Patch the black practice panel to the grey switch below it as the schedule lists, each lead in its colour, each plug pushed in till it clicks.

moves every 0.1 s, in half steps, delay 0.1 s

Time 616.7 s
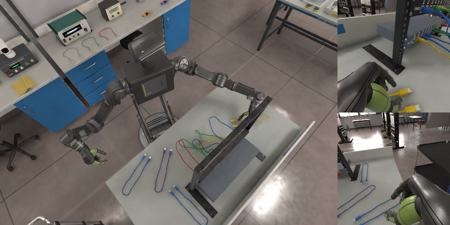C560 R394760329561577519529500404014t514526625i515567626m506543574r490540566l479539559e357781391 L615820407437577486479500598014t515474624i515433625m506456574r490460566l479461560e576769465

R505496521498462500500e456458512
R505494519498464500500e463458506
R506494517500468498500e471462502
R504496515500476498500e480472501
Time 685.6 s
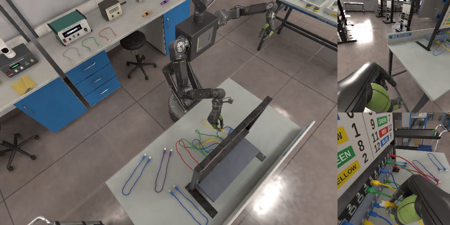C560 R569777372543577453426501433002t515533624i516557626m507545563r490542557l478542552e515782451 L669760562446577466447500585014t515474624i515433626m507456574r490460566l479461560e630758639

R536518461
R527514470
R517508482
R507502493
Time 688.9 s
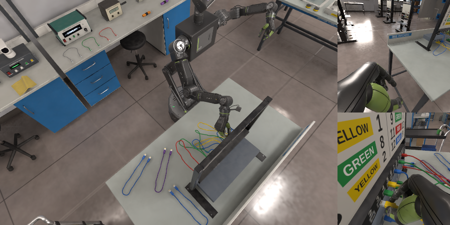C560 R577779363544577453426500432002t516533624i516557626m507545563r490543556l478542551e523777449 L669760562446577466447500585014t515474624i515433626m507456574r490460566l479461560e630758639

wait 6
R500498498
R503498494
R505498495
R503498494
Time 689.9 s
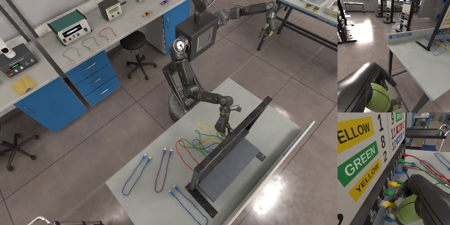C560 R578779362544577453426500432002t516533624i516557626m507545563r490543556l478542551e523776449 L669760562446577466447500585014t515474624i515433626m507456574r490460566l479461560e630758639

R501498496
hold
hold
hold
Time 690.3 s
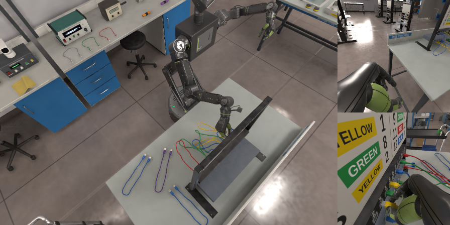C560 R578779362544577453426500432002t516534624i516557626m507545563r490543556l478542551e524776449 L669760562446577466447500585014t515474624i515433626m507456574r490460566l479461560e630758639

R502498498
R505498497
R505500497
R505500497
hold
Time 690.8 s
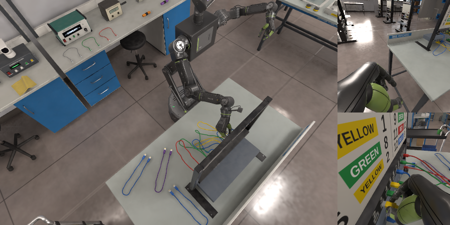C560 R579779362544577453426500433002t515534624i516557626m507545563r490543556l478542551e525775449 L669760562446577466447500585014t515474624i515433626m507456574r490460566l479461560e630758639

hold
R500500498
hold
hold
R508500499t502521492i504479491e503494494
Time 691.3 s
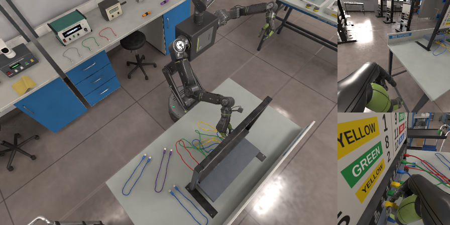C560 R579779361544577453426500433002t516534624i516557626m507545563r490543556l478542551e525775449 L669760562446577466447500585014t515474624i515433626m507456574r490460566l479461560e630758639

R516500498t503531486i506469484l501500501
R519500497t504532485i507467482
R521500495l501500500
R523502493
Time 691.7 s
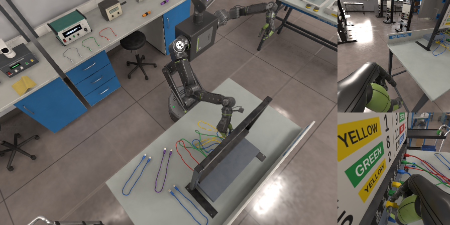C560 R580779361543577452425500433001t515535623i516558626m507545563r490543556l478542551e526774448 L669759562446577466447500585014t515474624i515433626m507456574r490460566l479461560e630758639

R524504491
R524504491
R521502495
hold
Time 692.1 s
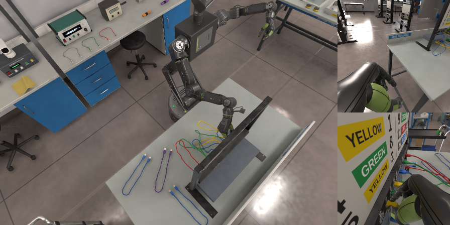C560 R581779360543577452425500434000t513537623i516559626m507545563r490543556l478542551e528773448 L669759562446577466447500585014t515474624i515433626m507456574r490460566l479461560e630758639

hold
hold
R510502498
R504502501
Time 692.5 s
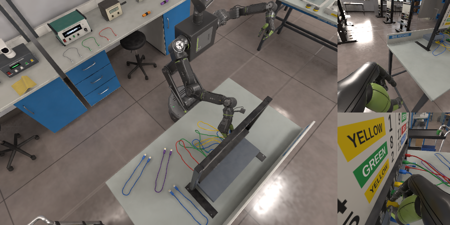C560 R581779360543577452425500434000t513537623i516559626m507545563r490543556l478542551e527773448 L669759562446577466447500585014t515474624i515433626m507456574r490460566l479461560e630758639

R498502502
R492500501
R494500501
hold
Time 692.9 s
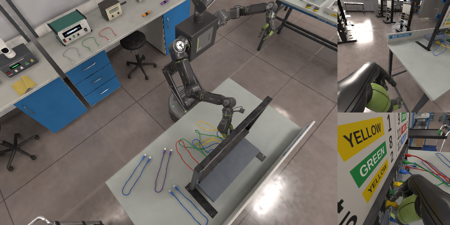C560 R581779360544577453426500433001t515536623i516558626m507545563r490543556l478542551e526774448 L669760562446577466447500585014t515474624i515433626m507456574r490460566l479461560e630758640

hold
Rt503531486
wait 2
R498500500t502524490i505473488
Rt501508497i502491497
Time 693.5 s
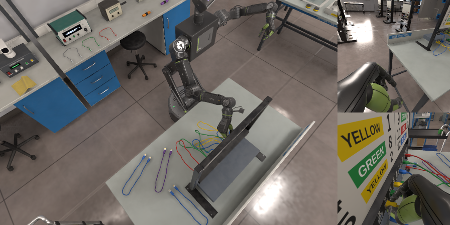C560 R580779360544577453426500432001t515536624i516558626m507545563r490543556l478542551e525774448 L669760562446577466447500585014t515474624i515433626m507456574r490460566l479461560e630758639

Rt500499500i500501500
Rt500497500i499503500
Rt500495500i499505500
hold
Rt500498500i499504500m500500501
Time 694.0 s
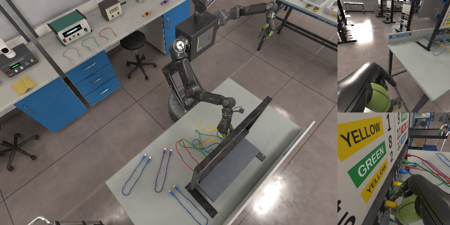C560 R580780360544577453426501432007t515531624i515562626m507545563r490543556l478542551e525774448 L669760562445577466447500585014t515474624i515433626m507456574r490460566l479461560e630758639

Ri500502500m500500502r500499502l500499501
Rt500501500
Ri500502500m500500502
R496498497r500500501l501500501
Ri499502500m500499501l501500501
Ri499503500
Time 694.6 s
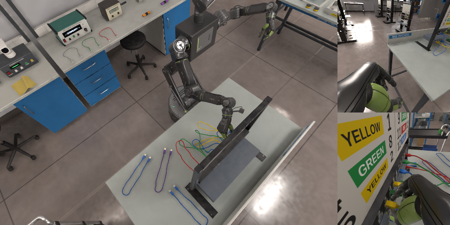C560 R581779360544577453426500432008t515531624i516563626m507545566r490542558l478541552e526774448 L669760562446577466447500585014t515474624i515433626m507456574r490460566l479461560e630758639

R496498499l500500501
R493494503
R491486507t500496500i499508500m500500502r500500502l500500502
R484474514m500499503r500498503l500500503
R474464524m500498504r500499503
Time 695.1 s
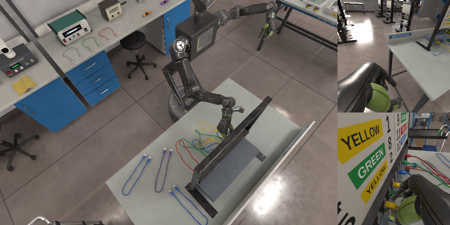C560 R580778361544577453426500432011t515529624i515567625m507544567r490542559l478541554e525774448 L669760562446577466447500585014t515474624i515433626m507456574r490460566l479461560e630758639

R461458541i500499500m499499504
R449458553r500500502l500500502
R443460558i501497500m500500502r500500502e459518502
R445464556t500499501m500500502r500500502
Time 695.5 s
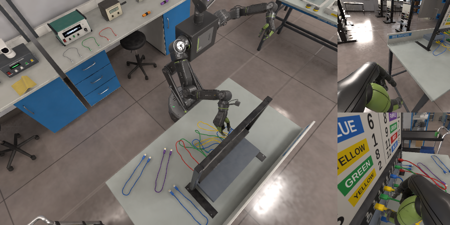C560 R571769370544576453426500432014t515527624i515569625m506542571r490541562l478541557e517779448 L669760562445577466447500585014t515474624i515433626m507456574r490460566l479461560e630758639

R457474542m500501502r500500502l501500501
R472484526r500500502
R488492512m500501501
R495496503500500502500m500501501r500499501l500499501
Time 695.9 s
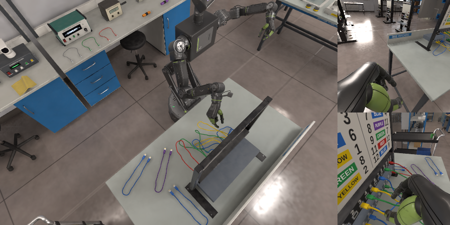C560 R564764379544576453426500432014t515526625i515568625m506543573r490541565l478541558e513780449 L669760562446577466447500585014t515474624i515433626m507456574r490460566l479461560e630758639

Rm500501501r500499501
hold
Rl501499501
hold
Rt500499500i499501501
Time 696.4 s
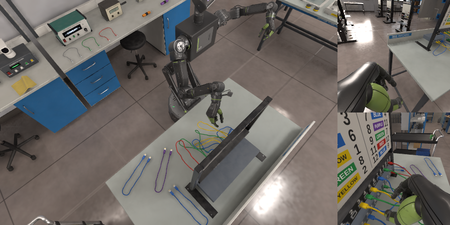C560 R564764379543577453426499432015t515526625i515568625m506544574r490540566l479539560e513780449 L669760562446577466447500585014t515474624i515433626m507456574r490460566l479461560e630758639

Rt500491501i499511502
Rt500478501i499524501
Rt500469500i500532498
Rt501471497i501527496
Rt500481497i501515497
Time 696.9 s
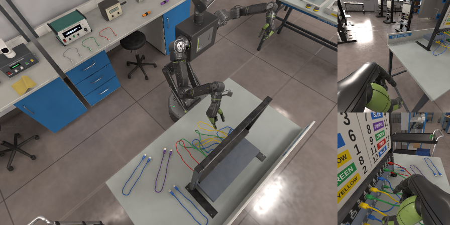C560 R564764379543577452426499432054t515501626i514596626m506544574r490540566l479539560e513780449 L669760562446577466447500585014t515474624i515433626m507456574r490460566l479461560e630758639

hold
hold
hold
B500499500
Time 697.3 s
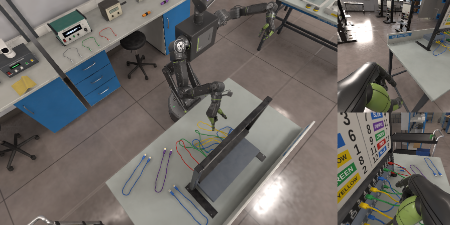C560 R564764379543577452426499432071t515488623i515606624m506544574r490540566l479539560e513780449 L669760562446577466447500585014t515474624i515433626m507456574r490460566l479461560e630758639

B500495500
B501489500
B501483500
B501478500
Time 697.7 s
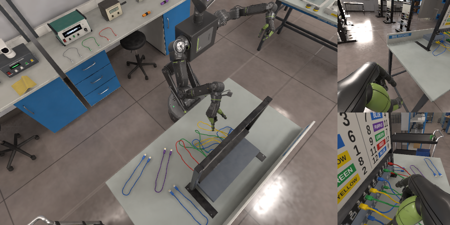C560 R562764377543577452426499432072t515488623i515606624m506544574r490540566l479539560e510780446 L668760560445576466447500585014t515474624i515433626m507456574r490460566l479461560e627758636

B502473500
R496498499 B502467501
B502462501
B503458501
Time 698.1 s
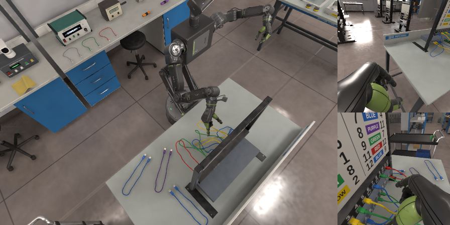C560 R553764368543577453426499432072t515488623i515606624m506544574r490540566l479539560e501780436 L658760551446577466447500585014t515474624i515433626m507456574r490460566l479461560e617758627

B503453500
B503449500
B504445501
B504441501
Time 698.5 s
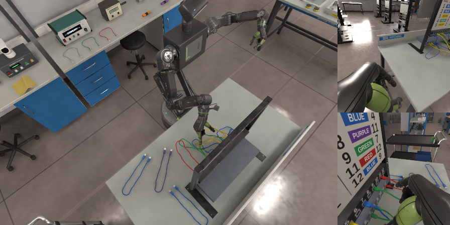C560 R538764353543577453426499432072t515488623i515606624m506544574r490540566l479539560e486780420 L644760536446577466447500585014t515474624i515433626m507456574r490460566l479461560e602758611

B504438501
B504436500
B504433501
B504431501
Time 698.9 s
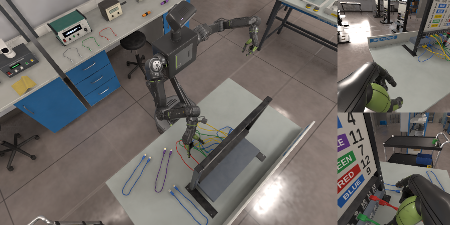C560 R520764333543577453427499432072t515488623i515606624m506544574r490540566l479539560e467780400 L625760517446577466446500584014t515474624i515433626m507456574r490460566l479461560e582758592

B504430501
B504429500
B505427501
B505427501
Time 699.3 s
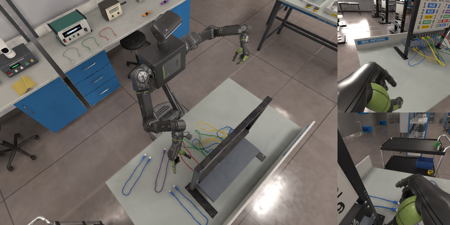C560 R499764311543577453427499432072t515488623i515606624m506544574r490540566l479539560e445780378 L603760495446577465446500584014t515474624i515433626m507456574r490460566l479461560e560758570

B505428501
B504429501
B504430501
B504431501
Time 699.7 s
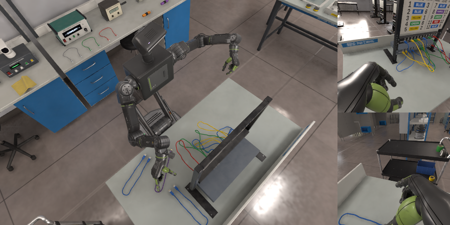C560 R478764289544577453427499432072t515488623i515606624m506544574r490540566l479539560e424780356 L581760473446577465446500584014t515474624i515433626m507456574r490460566l479461560e538758548

B505433500
B504436500
B504439501
B504442501
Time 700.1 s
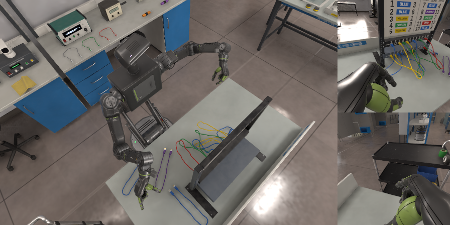C560 R458765268544577453427500431072t515488623i515606624m506544574r490540566l479539560e405780335 L561760452446577465446500584014t515474624i515433626m507456574r490460566l479461560e519758527

B503445501
B503449500
B503453500
B503458501
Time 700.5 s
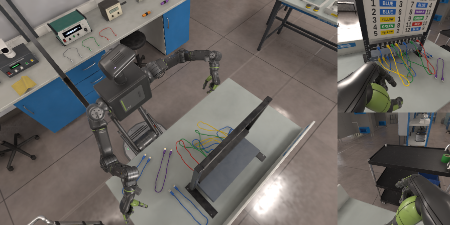C560 R442764251544577453427500431072t515488623i515606624m506544574r490540566l479539560e390780319 L545759436446577465446500584014t515474624i515433626m507456574r490460566l479461560e503758511

B502463501
B502468500
B502473500
B501479500
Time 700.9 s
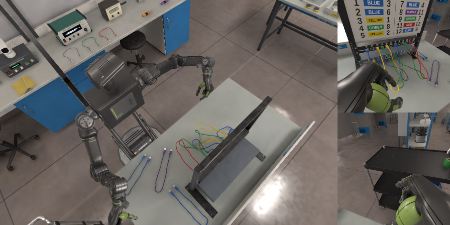C560 R431765240544577453427500431072t515488623i515606624m506544574r490540566l479539560e380780309 L534759425446577465446500584014t515474624i515433626m507456574r490460566l479461560e493758501

B501484500
B501490500
B500495501
hold
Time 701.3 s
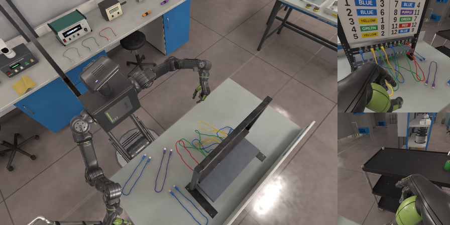C560 R427765235544577453427500431072t515488623i515606624m506544574r490540566l479539560e376780305 L530759420446577465445500584014t515474624i515433626m507456574r490460566l479461560e490758498

hold
hold
hold
hold
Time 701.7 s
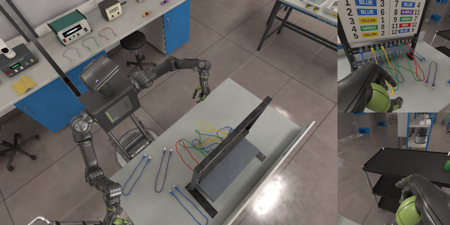C560 R428764236544577453428499431072t515488623i515606624m506544574r490540566l479539560e377780305 L531760421446576465445500584014t515474624i515433626m507456574r490460566l479461560e490758498

hold
hold
hold
R496500501500494500500t500509502i500491502
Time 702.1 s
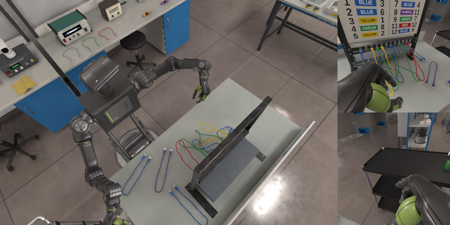C560 R428764236544577453427499431072t515488623i515606624m506544574r490540566l479539560e377780305 L530760421446577465445500584014t515474624i515433626m507456574r490460566l479461560e490758498

R495504503502488500500t500511501i500489501
R491510505502480502500t500513501i500488501
R489514506501470504500t500510497i500489493
R489516508501464504500t500510492i500487487
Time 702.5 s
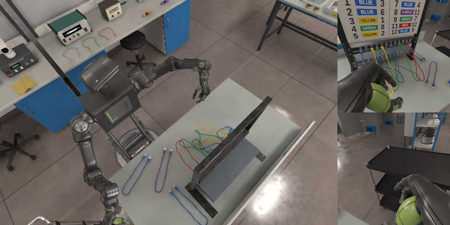C560 R427767237549578461439499421050t515502624i515590624m506544574r490540566l479539560e371782306 L530760421446577465445500584014t515474624i515433626m507456574r490460566l479461560e490758498

R488516510504464503500t501512484i501487483
R490518511504462503500t501510485i501490488
R490518511504462503500t501511489i501490494
R491518509503462505500t501512496i501490499
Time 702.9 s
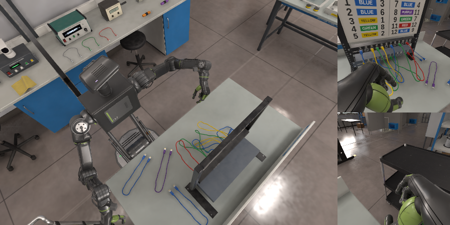C560 R426771240555580477463499407028t516516608i516575608m506544574r490540566l479539560e362785308 L530760421446577465445500584014t515474624i515433626m507456574r490460566l479461560e490758498

R491516509501462504500t501510498i501495500e455498501
R490516511501464504500t500503499i500496500e455496501
R492518511501464504500
R494518511501462504500
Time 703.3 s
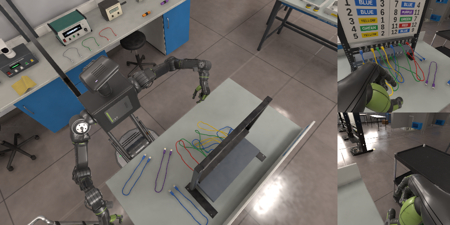C560 R425775243556583494490499401017t517524606i517568608m506544574r490540566l479539560e353784308 L530760421446577465445500584014t515474624i515433626m507456574r490460566l479461560e490758498

R494518511501462504500t500502500
R494516511499462504500t500499500i500499500
R494516511499462504500t500505499i501493498m500500498r500500498l500500498
R496516512499464504500t500501500i500498500m499500500r500501500l500501500
